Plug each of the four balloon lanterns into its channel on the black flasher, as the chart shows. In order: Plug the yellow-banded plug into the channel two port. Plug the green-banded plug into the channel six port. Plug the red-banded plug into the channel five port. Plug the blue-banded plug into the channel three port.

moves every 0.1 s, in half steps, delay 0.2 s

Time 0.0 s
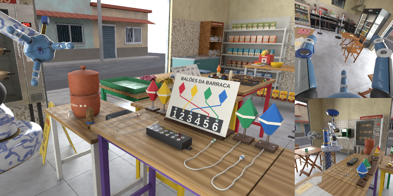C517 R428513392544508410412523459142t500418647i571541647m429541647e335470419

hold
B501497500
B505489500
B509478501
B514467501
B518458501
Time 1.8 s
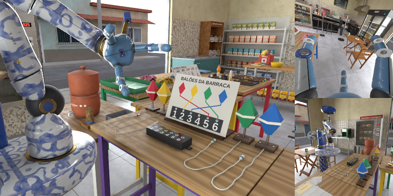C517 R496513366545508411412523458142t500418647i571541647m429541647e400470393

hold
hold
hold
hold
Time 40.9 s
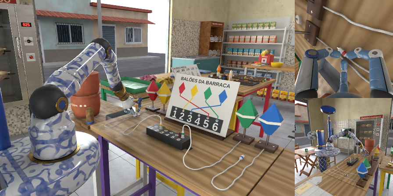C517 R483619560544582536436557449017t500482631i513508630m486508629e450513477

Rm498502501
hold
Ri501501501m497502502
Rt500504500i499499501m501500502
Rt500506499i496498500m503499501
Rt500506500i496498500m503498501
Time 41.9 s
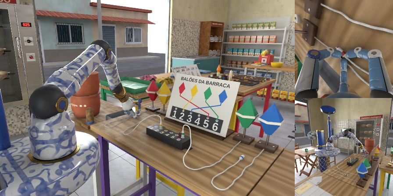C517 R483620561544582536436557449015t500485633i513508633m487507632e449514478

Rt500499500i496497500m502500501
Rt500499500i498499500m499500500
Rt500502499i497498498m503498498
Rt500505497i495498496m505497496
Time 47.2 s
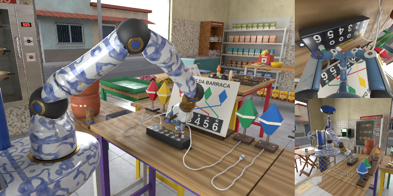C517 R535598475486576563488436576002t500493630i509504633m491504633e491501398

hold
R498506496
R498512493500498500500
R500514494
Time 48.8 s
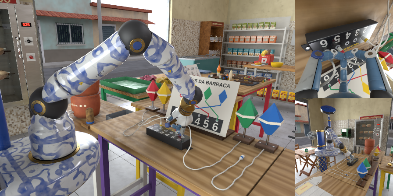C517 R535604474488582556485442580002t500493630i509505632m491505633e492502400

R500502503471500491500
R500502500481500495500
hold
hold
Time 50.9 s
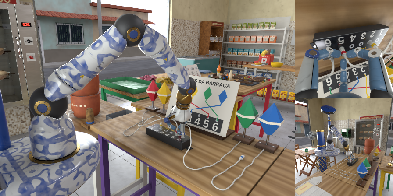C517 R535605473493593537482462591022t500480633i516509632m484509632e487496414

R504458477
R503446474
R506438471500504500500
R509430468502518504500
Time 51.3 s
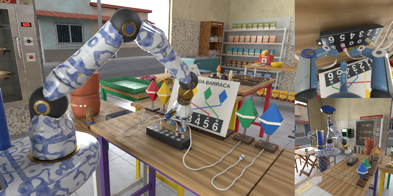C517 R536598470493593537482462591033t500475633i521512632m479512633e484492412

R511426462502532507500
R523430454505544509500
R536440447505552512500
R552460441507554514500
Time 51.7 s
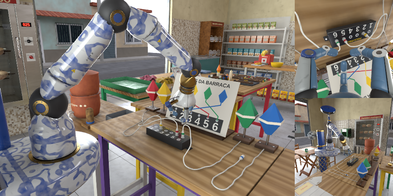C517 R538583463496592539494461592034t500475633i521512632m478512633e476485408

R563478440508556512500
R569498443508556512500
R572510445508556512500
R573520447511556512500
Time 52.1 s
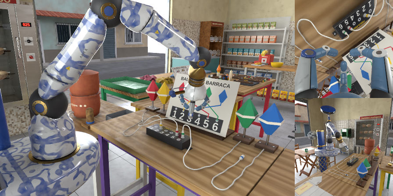C517 R548574451505590543534458584034t500475633i521512632m478512633e474483404

R574526449511556512500
R573534454511556512500
R573538459512556510500
R572544464512556510500
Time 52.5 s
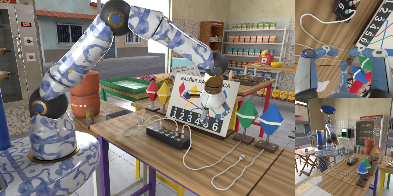C517 R564577440514588545568458560034t500475633i521512632m478512633e481489402

R568550468514556512500
R564560480515554510500
R559566489516554508500
R547566500515550507500
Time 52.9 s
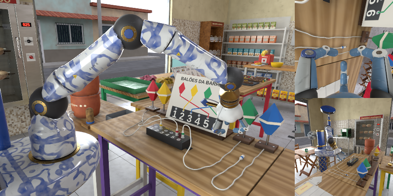C517 R580587432525586545590462523034t500475633i521512632m478512633e490499401

R534562510513542506500
R521554515509534505500
R516546516507526504500
R510536513506516502500
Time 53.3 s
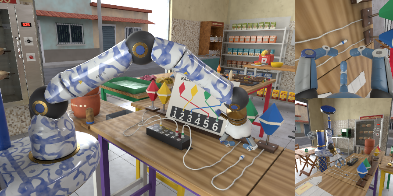C517 R590600431534583544594468486034t500475633i521512632m478512633e497509402

R507524511503508500500
R502512507501504498500
hold
hold
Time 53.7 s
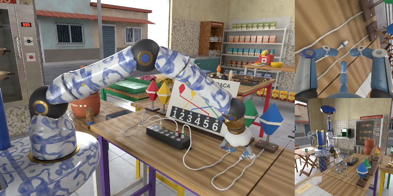C517 R593608433538582542592472472034t500475633i521512632m478512633e500514404

hold
R506512508t500503500i498499500m503499500
R513526519t500503499i497499499m503499499
R516538524t500507497i491495495m509495495
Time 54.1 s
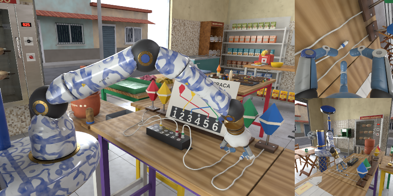C517 R593609434539582542591471472034t500475633i521512632m478512633e500514404

R516542521500502500500t500501500i499500500m501499500
R513538513t500504498i494497497m506496497
R509530508t500498502i503501503m497502503
R506518502i502501502
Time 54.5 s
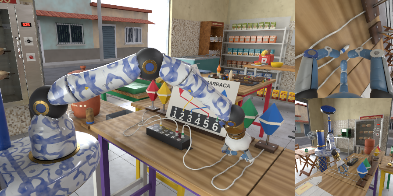C517 R596616438539582542592472471022t500481631i516509630m484509630e503521406

R502512501
R500506500
hold
Rm497501501
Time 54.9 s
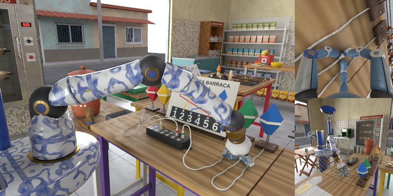C517 R597620439539582542591471471024t500480632i518510632m483510632e504525407

Rt500498501
Rt500502500i498499500m500499501
Rt500505500i496498500m503498501
hold
Rt500504500i496498500m503497500
Rt500503501i496497500m504497500
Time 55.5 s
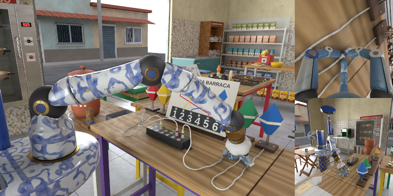C517 R597620439539582541591471471020t500483632i516509632m485510632e504525407

R502504501t500503501i496497500m504497500
Rt500504500i496497500m504497500
Rt500504500i499500500m504497500
Rt500501499i499500499m501499499
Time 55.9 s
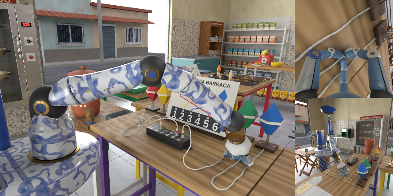C517 R597621439539582542591471471011t500487633i512506632m489507633e504526407

Rt500502497i496498497m504497496
Rt500503497i495497497
Rt500503498
R500500500i497498499
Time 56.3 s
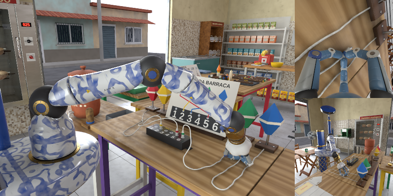C517 R598621439539582542591471471009t500488632i511506631m490506633e504526407

R500496500
R500492500
R500484500t500502499i500500501
R500478500
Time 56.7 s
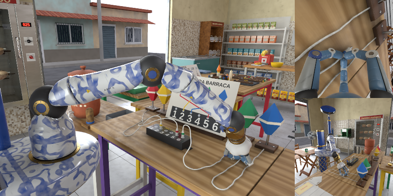C517 R598620439539582542591471471007t500488632i509505630m490506632e504525407

R497466497t500502499i500500501m503498499
R495454496i499500499
R494452495i498499499
R494456495m503498498
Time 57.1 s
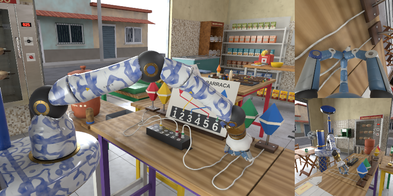C517 R597614439539582542591471471006t500489632i509505631m491506632e503522407

R495468493
R497478495t500503499
hold
R498496499
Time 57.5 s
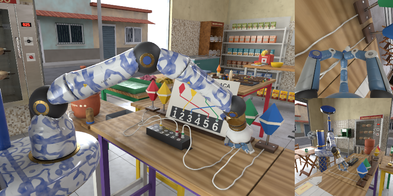C517 R596606437539582542591471471005t500489632i508505631m491506632e501516407

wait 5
R499502502
hold
R500500500
hold
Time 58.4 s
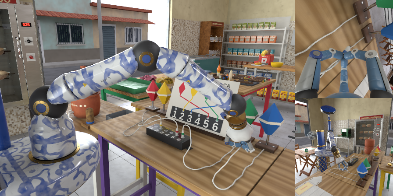C517 R596606437539582542591471471005t500489633i508505631m491506632e500515407

hold
R499478502493492502500
R497454503486484504500
R494438508479476506500t500503498i498499499m504497497
R485432511474468507500i497498499
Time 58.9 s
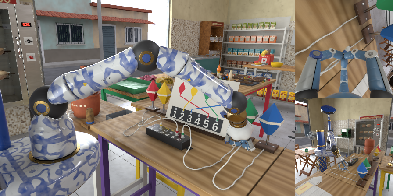C517 R596603437537584541593471475005t500489633i508505631m491506632e500514407

R475430521471462507500t500504497m505496496
R464432527466460506500i497498499m505496496
R455440535465458505500
R447450542465458505500
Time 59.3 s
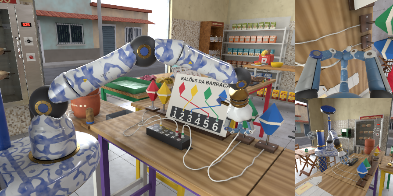C517 R591589440524592531596473504003t500490632i506503630m492506632e498511414

R442462545466456503500
R436472548466456500500
R432480550464456499500
R429486553466456497500
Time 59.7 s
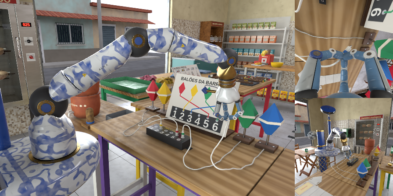C517 R580579448516598514590480539002t500490632i505503630m492506632e492505424

R429494550467456496500
R429498550467456496500
R428498552468456494500
R428500552470454493500
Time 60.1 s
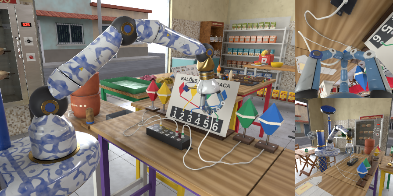C517 R565577458518598495572490569002t500490632i505503630m492506632e481496434

R428500549471454491500
R429500550472456490500
R429500550473456488500t500504498i499500500m505496497
R428502549473454488500t500503499i500500501m504497498
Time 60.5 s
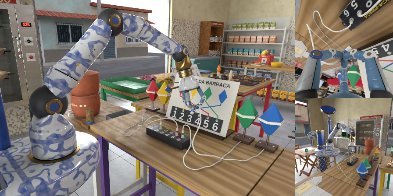C517 R551577468528594482544504590002t500490632i505503630m491506632e468489441

R427504546475454487500
R430510546477454486500t500503498
R436526543479452485500i499500500m504496497
R444544536479454485500e449502533
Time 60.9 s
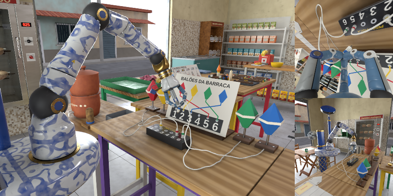C517 R536577478545587478513518597002t500490633i506503630m492506633e455483446

R457560527483460486500
R470566517488468490500
R485562508492480494500
R493552505497490497500t500504497i498499499m505496496
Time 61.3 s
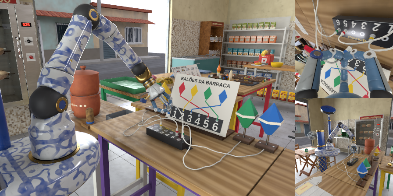C517 R526587485560578483485532594002t500490633i506503630m492506633e445484452

R497536500i499499499
R498522499t500504498
R500510500i499500500
R500504500
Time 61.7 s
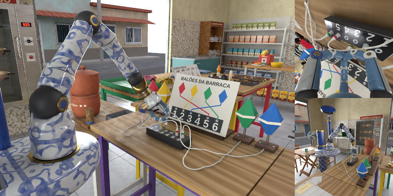C517 R525597486562577486479534592002t500490633i506503630m492506633e443488459

hold
hold
R501508498504500498500
R501518496508500496500
R500518497
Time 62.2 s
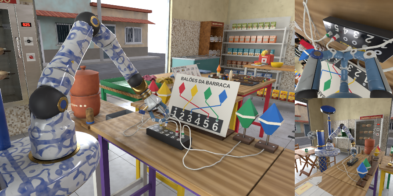C517 R524598486562577486479534592002t500490633i506503630m492506633e443489460

R500514500
R504510501
R506508502
R503506503
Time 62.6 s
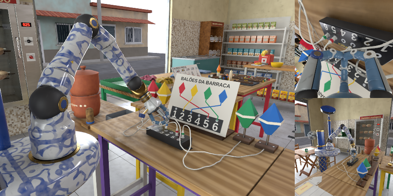C517 R525601485563576488479531593002t500490633i506503630m492506633e442491463

R500506500
R497506500
R494506500i498499499
R492506501500500506500t500504497m506495496
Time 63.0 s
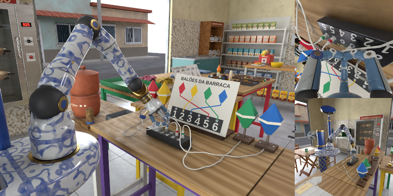C517 R525603486563576488480531593002t500490633i506503630m492506633e442492464

R490504502501498514500t500505497i497498499m507495495
R494502500504500524500
R498502499506500534500
R501500498506500536500
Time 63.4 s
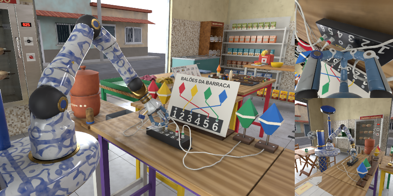C517 R524603486560579489478530593002t500490633i505503630m491505633e444491462

R501500498506498534500
R500500500503498521500
hold
hold
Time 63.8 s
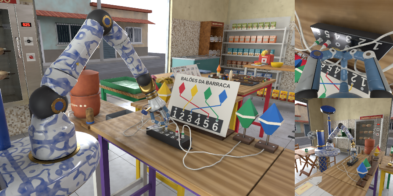C517 R523603486541591492472521594002t500490633i505503631m491506634e458488450

R500502500502500501500
R500502500
hold
hold
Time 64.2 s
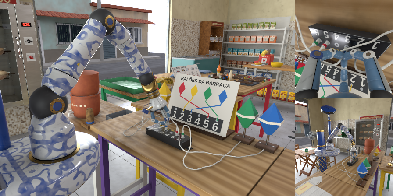C517 R523603486537592493471519594002t500490633i505503631m491506634e460488449

R500504500
R500508500
R500510500
R499514502
R498518499
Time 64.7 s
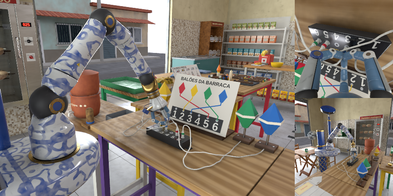C517 R523604486537592493471519594002t500490633i505503631m491506634e460488449

R498518499
R501520498
hold
hold
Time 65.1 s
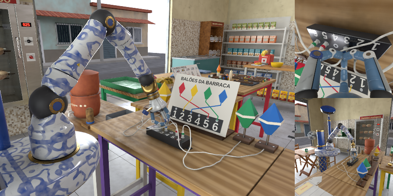C517 R523605486537592493471519594002t500490633i505503631m491506633e460489450

R500506500i498499499
R500500500500500500500t500499502i505503504m500499501
R499496502t500483508i519511510m486508507
R497490500t500475510i529517512m475514510
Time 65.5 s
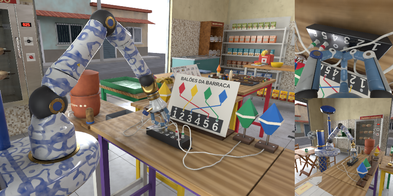C517 R523605486537592493471519594002t500489633i505503630m491506633e460489450

R494484500t500473507i526515509m476514508
R489476501t500479502m484509504
R482466503t500485499
R478458505t500493497
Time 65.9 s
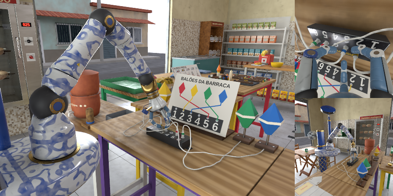C517 R522603486538592493471518594051t500467642i529517642m471517642e459487449

R476450504501500498500t500499496
R475444502503500497500
R468436494508500491500t500503502
R465430486514500480500t500502504
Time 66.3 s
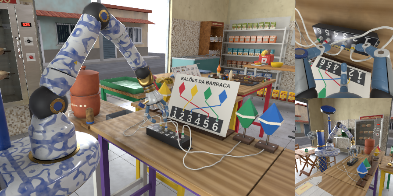C517 R518595487538592494471518594069t500455640i536521644m464521644e454482445

R465428473518500476500t500502504
R466434463521500475500
R470446462519500477500t500501501
R473458464515500482500
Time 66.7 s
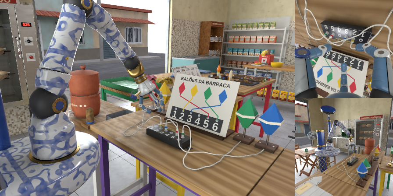C517 R511580484549587503473512595068t500458642i536521644m464521644e441473434

R480470471512500486500
R488480477509502489500
R495490488
R498498496501500498500
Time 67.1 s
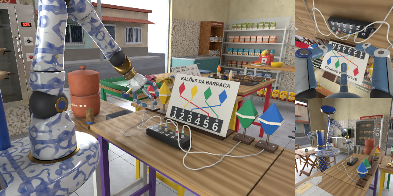C517 R506570477561578514473504596067t500459643i536521644m464521644e431468419

hold
hold
hold
hold
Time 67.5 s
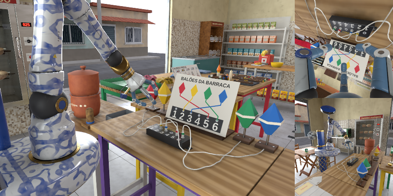C517 R505569476563576515474502596067t500459643i536521644m464521644e430467416

hold
hold
hold
hold
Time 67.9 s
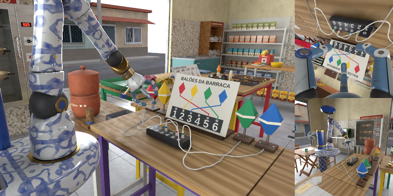C517 R505569476563576515474502597067t500459643i536521644m464521644e430467416

hold
hold
hold
hold
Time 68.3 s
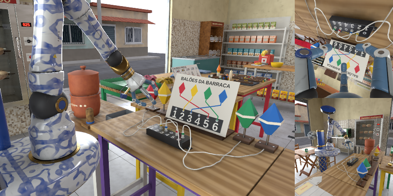C517 R505569476563576515474502597067t500459643i536521644m464521644e430467416

done
